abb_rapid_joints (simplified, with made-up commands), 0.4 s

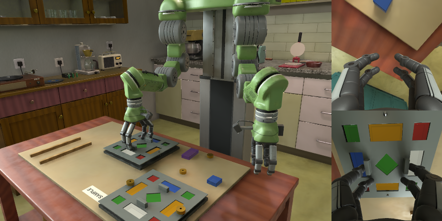R joints -18 -21 83 44 50 -133 68, 468 -70 51, -1 1 -100, 100 -1 -1, 92, tips 18 -53 146, 18 54 146, -18 42 146, -18 -40 146. L joints 33 -28 86 53 56 -143 53, 400 408 75, 0 0 -100, -86 -51 0, 33, tips 19 25 147, 18 -25 146, -18 -25 147, -18 25 147. Torso joints 653. Base. Camera 1101 660 480, -71 -64 -30, -66 75 -3
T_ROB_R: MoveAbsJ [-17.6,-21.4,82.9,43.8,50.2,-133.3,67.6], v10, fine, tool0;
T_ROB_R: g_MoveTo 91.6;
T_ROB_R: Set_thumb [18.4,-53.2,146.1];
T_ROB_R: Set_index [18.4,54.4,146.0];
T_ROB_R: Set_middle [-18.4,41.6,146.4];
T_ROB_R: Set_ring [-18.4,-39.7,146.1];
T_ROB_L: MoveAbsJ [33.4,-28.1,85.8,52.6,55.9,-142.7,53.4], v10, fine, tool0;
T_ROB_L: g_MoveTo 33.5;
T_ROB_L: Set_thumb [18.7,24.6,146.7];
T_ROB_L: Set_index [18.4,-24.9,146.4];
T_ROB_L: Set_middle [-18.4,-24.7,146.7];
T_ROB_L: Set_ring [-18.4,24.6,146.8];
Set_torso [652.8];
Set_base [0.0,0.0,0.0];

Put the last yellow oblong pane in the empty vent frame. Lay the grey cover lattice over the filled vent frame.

T_ROB_R: MoveAbsJ [-17.6,-21.4,81.8,44.1,49.4,-132.1,66.8], v20, fine, tool0;
T_ROB_R: g_MoveTo 76.2;
T_ROB_R: Set_thumb [18.4,-44.3,146.3];
T_ROB_R: Set_index [18.4,42.3,147.0];
T_ROB_R: Set_middle [-18.4,41.8,146.5];
T_ROB_R: Set_ring [-18.4,-41.6,146.9];
T_ROB_L: MoveAbsJ [33.4,-27.9,85.7,52.5,55.9,-142.7,53.4], v10, fine, tool0;
T_ROB_L: g_MoveTo 33.8;
T_ROB_L: Set_index [18.4,-25.3,146.5];
T_ROB_L: Set_middle [-18.4,-25.0,146.8];
T_ROB_L: Set_ring [-18.4,24.9,146.8];
Set_base [0.1,0.2,0.0];
